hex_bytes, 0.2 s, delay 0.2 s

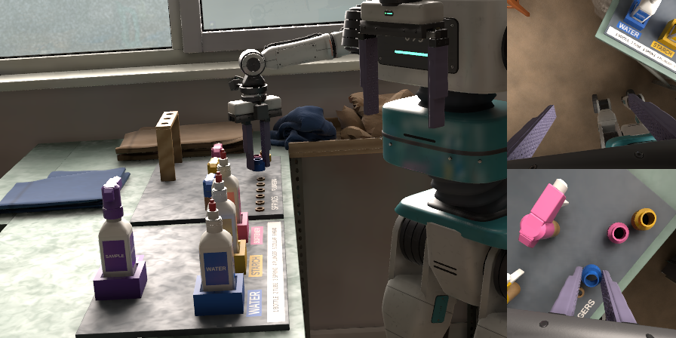R -24 568 2059, 0 100 0, 89 0 45, 33. L 209 277 1241, 0 100 0, -57 0 82, 128. Base. Camera 610, -2 27 96, 100 6 0

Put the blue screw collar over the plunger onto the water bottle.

66D6DA6D27F17EC69AD1F800800800800800800000800800800
